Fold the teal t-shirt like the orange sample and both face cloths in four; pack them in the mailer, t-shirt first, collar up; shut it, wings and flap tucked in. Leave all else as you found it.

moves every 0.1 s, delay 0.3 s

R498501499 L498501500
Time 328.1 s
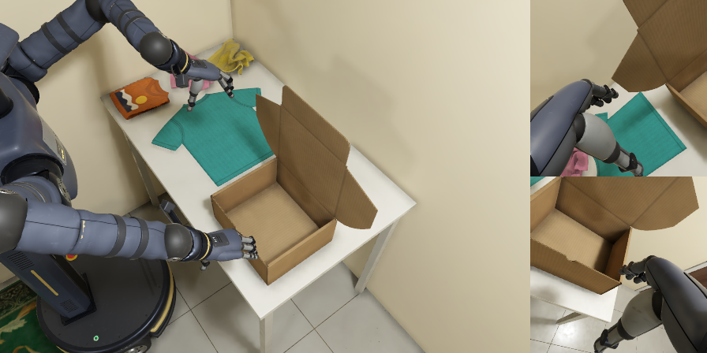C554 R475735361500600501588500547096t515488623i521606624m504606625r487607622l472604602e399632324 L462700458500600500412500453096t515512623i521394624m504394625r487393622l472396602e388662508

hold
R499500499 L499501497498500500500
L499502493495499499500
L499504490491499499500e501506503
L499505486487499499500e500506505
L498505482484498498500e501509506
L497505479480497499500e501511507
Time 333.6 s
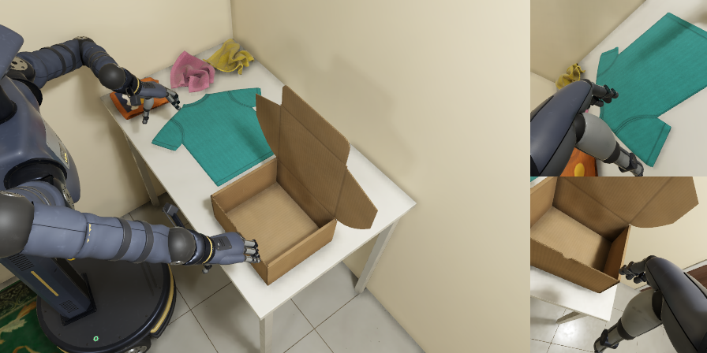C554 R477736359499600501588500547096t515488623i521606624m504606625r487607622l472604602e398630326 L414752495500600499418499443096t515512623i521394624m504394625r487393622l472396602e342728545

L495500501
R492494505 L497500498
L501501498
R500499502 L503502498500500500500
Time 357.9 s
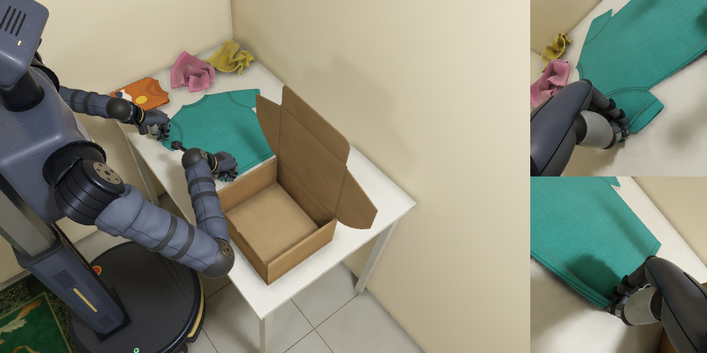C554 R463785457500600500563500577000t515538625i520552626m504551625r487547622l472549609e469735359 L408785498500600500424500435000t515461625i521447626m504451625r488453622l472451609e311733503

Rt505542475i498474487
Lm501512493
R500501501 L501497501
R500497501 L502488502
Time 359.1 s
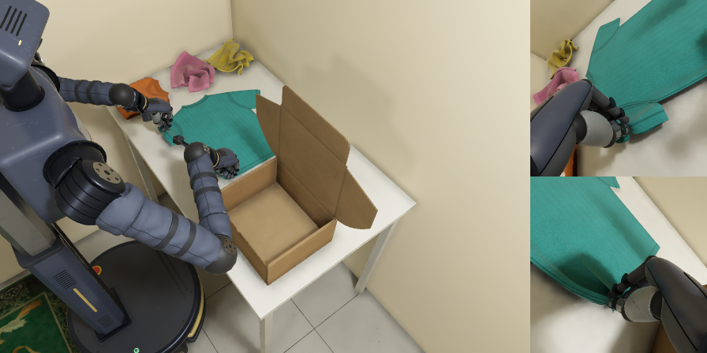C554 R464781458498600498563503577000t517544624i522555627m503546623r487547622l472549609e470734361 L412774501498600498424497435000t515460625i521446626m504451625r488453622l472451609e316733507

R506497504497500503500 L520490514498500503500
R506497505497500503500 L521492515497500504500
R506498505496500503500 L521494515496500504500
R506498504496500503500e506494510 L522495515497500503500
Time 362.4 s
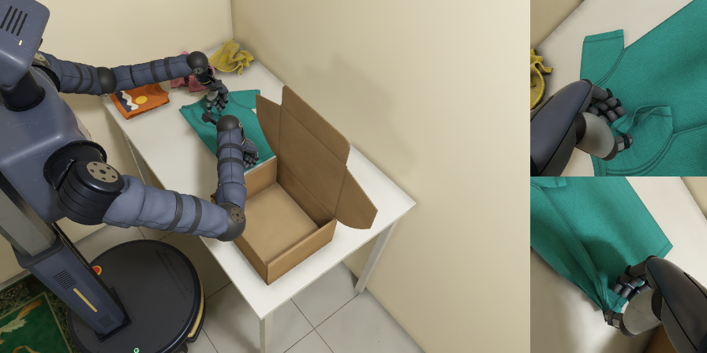C554 R475781466479594474560534573031t515524624i521570625m504570625r487566622l472569609e475727380 L452781530474594478429466439031t515476624i521430625m504431625r487431622l472430609e368733513

R502499501 L501499501
R502498502 L502498502
R502495504501502500500 L504494504501501499500
R503491506502504498500 L506490506502503497500
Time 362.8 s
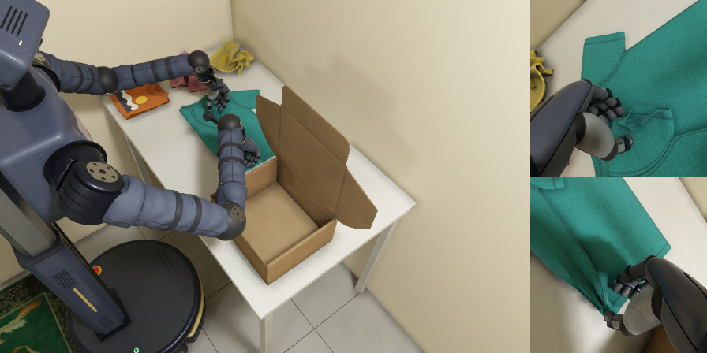C554 R476781466479594474560534573030t515524624i521570625m504570625r488570621l473572609e475727380 L453780530474594478429466439031t515476624i521431625m504430625r488430622l472429609e369733513

R503488507503506497500 L507487507503504496500
R503487509504507497500 L508486508503505496500
R503486510503508496500 L509486509503506496500
R502486511502509495500 L509486509503506496500
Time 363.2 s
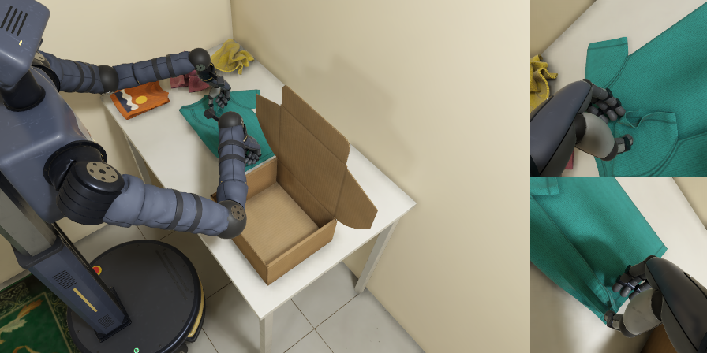C554 R477779468479594475561533572030t515524624i521569625m504570625r488570621l473572609e476727381 L454779532475594479428467439031t515476624i521431625m504430625r488430622l472429609e369732514

R501485513501509494500 L508485510502506495500
R499485514501510494500 L507484511502507495500e499491509
R498485515500510493500 L507484511503508495500
R498485515500510493500e497492522 L507485511503508495500
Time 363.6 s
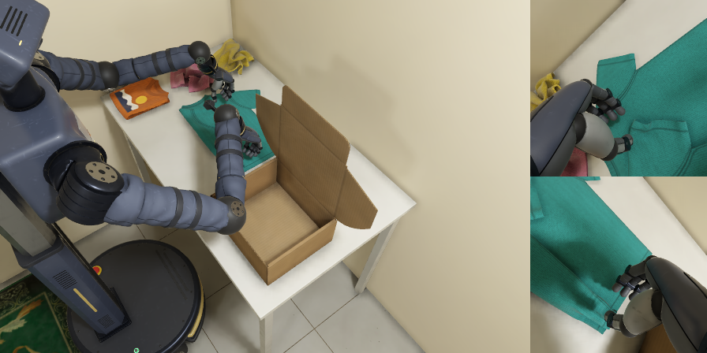C554 R478773473482597482572525565030t515524624i521569625m504570625r488570621l473572609e475726384 L458772536480597486420475445031t515476624i521431625m504430625r488430622l472429609e370730515

R500485514500511493500 L507486510502508495500
R501487513500511493500 L508487510502509495500
R504489512500510494500 L510489509503509495500
R509490511500509495500 L511490508503508495500
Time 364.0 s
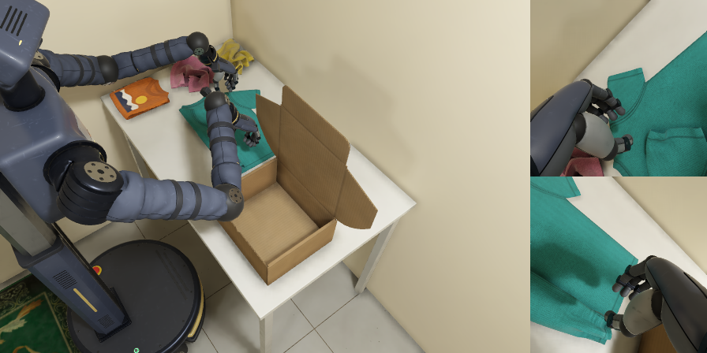C554 R478766479490598485583517553030t515524624i521569625m504570625r488570621l473572609e474724393 L462765541486599492413483454031t515476624i521431625m504430625r488430622l472429609e370726519

R515491511500508495500 L513492507502508496500
R519492512500507496500 L514493507501509497500
R523493514500506497500 L514494507500508497500
R525494515500505497500 L514495508501508497500
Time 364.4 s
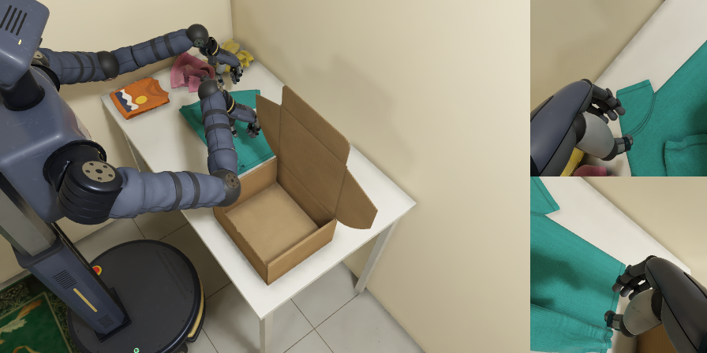C554 R481761485496599486591509540030t515524624i521569625m504570625r488570621l473572609e472721401 L466761545492600497407491465031t515476624i521431625m504430625r488430622l472429609e371723520

R526495515500505497500 L514496508501507497500
R525495514500505497500 L513497507501506497500
R523496512500504497500e498485515 L511497506501506497500
R520498510500503497500e500484513 L509498504500505498500
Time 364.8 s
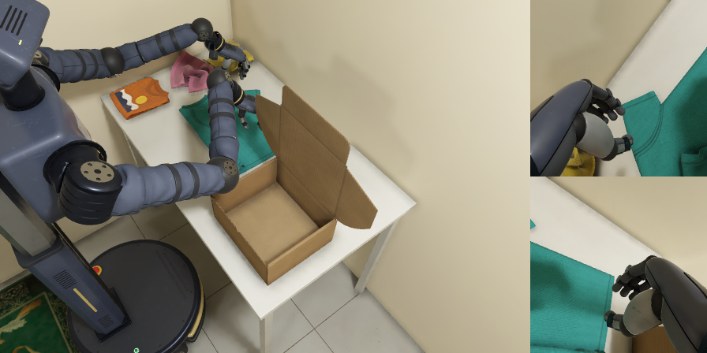C554 R490758491500599486595504531030t515524624i521569625m504570625r488570621l473572609e470716409 L472758549496600499403496477031t515476624i521431625m504430625r488430622l472429609e376720521

R512498506 L506499502
L502500501
R500500500501500500500
hold
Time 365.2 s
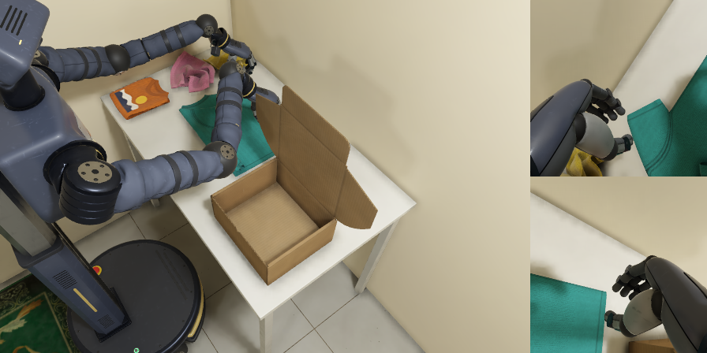C554 R500757496503599486597501525030t515524624i521569625m504570625r488570621l473572609e469710416 L478757551500600500401500486031t515476624i521431625m504430625r488430622l472429609e381717520

hold
R499505500e500505500 L499505500e499506500
R499514500e500513500 L499514500e499514500
R500521500e500519500 L500521499e499520500
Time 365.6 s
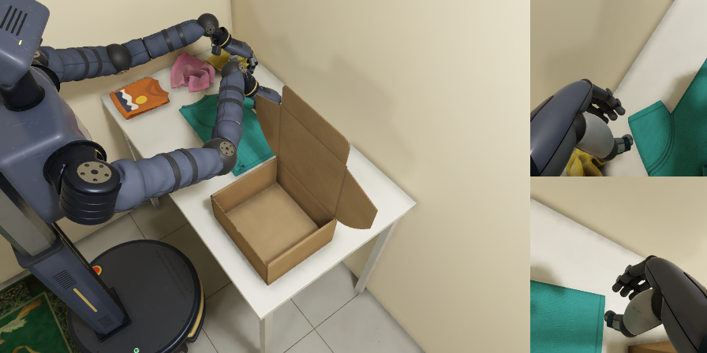C554 R502757497503599486597500524030t515524624i521569625m504570625r488570621l473572609e469709416 L478757552500600500401500486031t515476624i521431625m504430625r488430622l472429609e382717520

R500523500e500522500 L501523500e500522500
R500521500e500522500 L500522500e500522500
R500516500e500519500 L500516500e499519501
R500508500 L500508500e499510501
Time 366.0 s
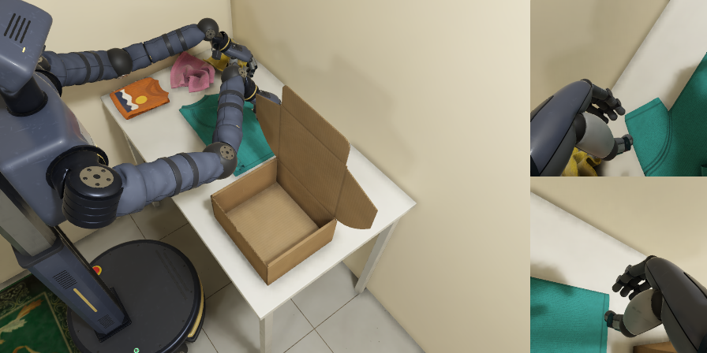C554 R501762497503599486597500524030t515524624i521569625m504570625r488570621l473572609e469714416 L478762552500600500401500486031t515476624i521431625m504430625r488430622l472429609e381722520

L500501500e500503500
hold
hold
hold
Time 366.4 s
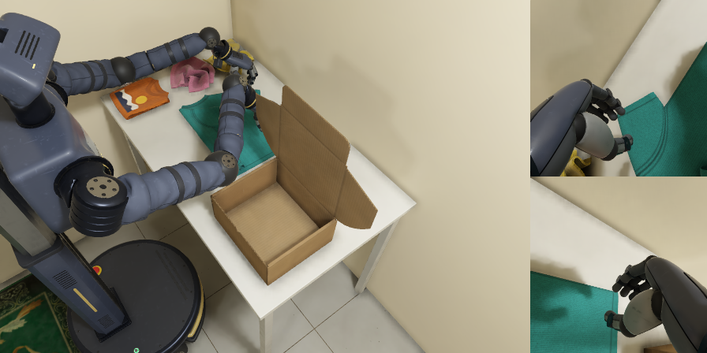C554 R501769497503599486597500524030t515524624i521569625m504570625r488570621l473572609e469722416 L478770552500600500401500486031t515476624i521431625m504430625r488430622l472429609e381730520

R503504498 L504503502
R505507497 L509506504
R508510495 L512507504501501500500
R508511495 L513509504
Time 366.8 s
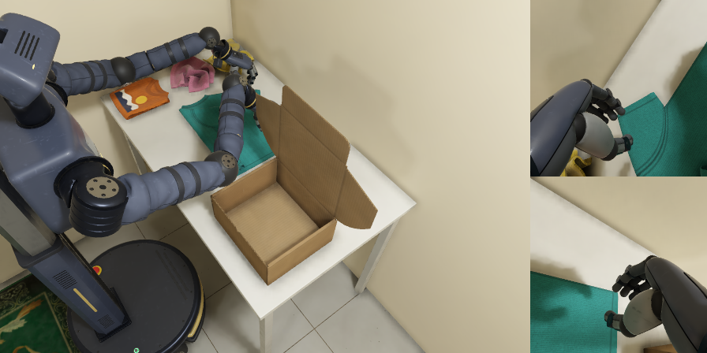C554 R501769497503599486597500524030t515524624i521569625m504570625r488570621l473572609e469722416 L478769552500600500401500486031t515476624i521431625m504430625r488430622l472429609e381730520

R507513496 L512511505
R506514497 L511513505
R505515498 L509515504
R504515499 L507515503
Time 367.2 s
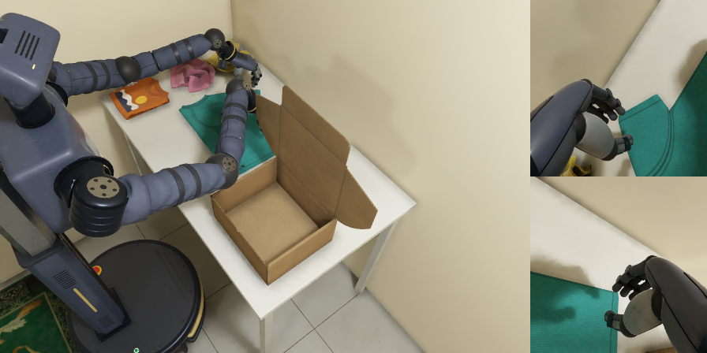C554 R504773495503599486597500524030t515524624i521569625m504570625r488570621l473572609e470723415 L483772554500600500401500487031t515476624i521431625m504431625r488430622l472429609e387727518

R503515499 L505515502
R502514499e499499501 L504515501
R501512499e501497502 L503515501
R501509500e501497502 L502512501
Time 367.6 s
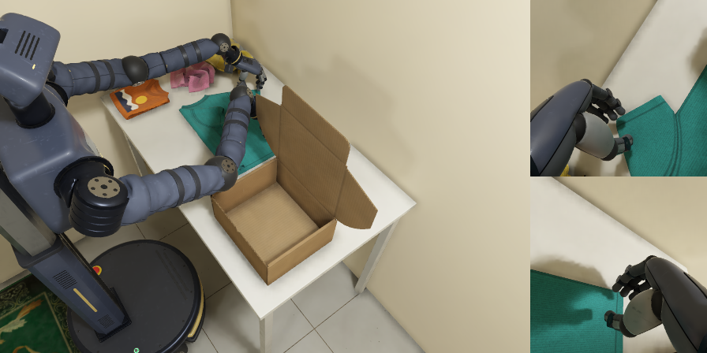C554 R507779494503599486597500524030t515524624i521569625m504570625r488570621l473572609e469725414 L487779556500600500401500487031t515476624i521431625m504431625r488430622l472429609e394724515

R500506500 L501507500
hold
hold
hold
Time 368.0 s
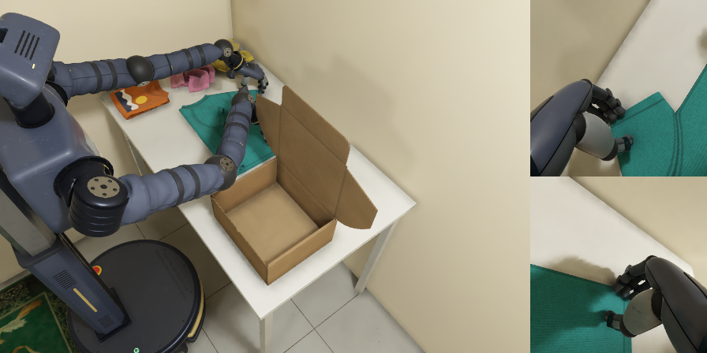C554 R507785494504599486597500524030t515524624i521569625m504570625r488570621l473572609e468725415 L488785556500600500401500487030t515476624i521431625m504431625r488430622l472429609e399722512

hold
Rt501500501 Li500499501
Rt501504500i500496500m500495500r500495500l500495500 Lt500495500i500503500m500504500r500505500l501505500
R499503499 L498503500i500504500
R497503499t500505500i500496500m500495500r500495500l500495500 L497504500i500505500m500505500r500506500l500505500
R497503499i500496500m500495500r500495500l500495500 L496503500t500496500i500504500m500504500r500506500l500505500
R497503499t500504500i500496500m500495500r500495500 L495503500t500496500i500504500m500504500r500506500l500505500
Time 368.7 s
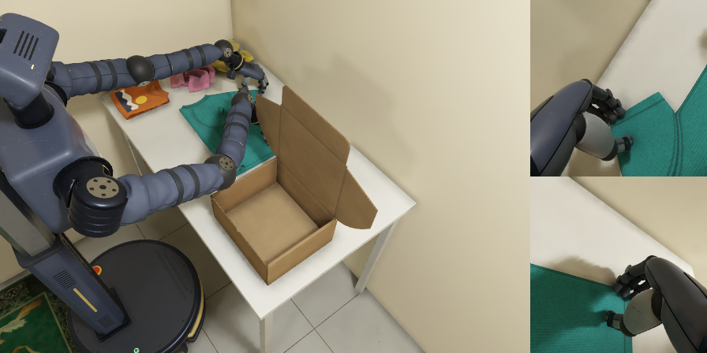C554 R507785494504599487597500524029t515525624i521569625m504569625r488569621l473571609e469724415 L488784556500600501401500487029t515476624i521432625m504432625r488431622l472429609e400722512

R497503499t501504500i500496500m500495500r500495500l500496500 L495504500t500496500i500505500m500504500r500506500l500505500
R497503499t501504500i500496500m500495500r500495500l500496500 L496504500t500496500m500504500r500506500l500505500
R497503498t501504500i500495500m500495500r500495500l500496500 L496503500t500496500i500505500m500504500r500506500l500505500
R497503498t501504500i500495500m500495500r500495500l500496500 L495504500t500496500i500505500m500504500r500506500l500505500
